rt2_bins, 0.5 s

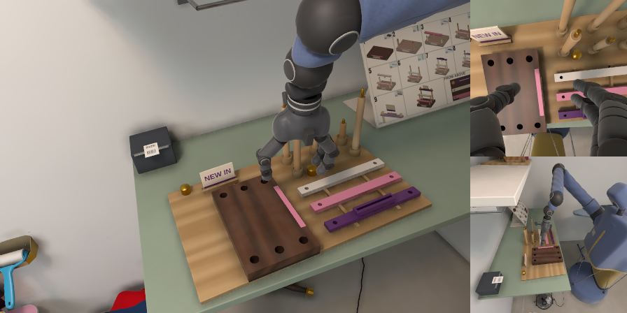R 616 27 126, 18 3 -98, -1 -100 -3, 98, tips 0 -65 177, 15 55 178, -15 55 178. Base. Camera 90 203 607, 78 -7 -62, -19 -97 -12

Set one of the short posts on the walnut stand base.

0 148 85 145 131 138 108 154 128 139 128 128 113 128 128 113 128 128 128 128
